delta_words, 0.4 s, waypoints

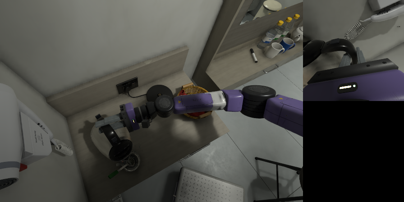R -186 568 189, -95 10 -29, -21 -90 39, 22. Camera 806, 2 88 47, 100 -2 0

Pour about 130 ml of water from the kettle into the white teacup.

R right 2 up 4 near 2 tipaway 0 close 22
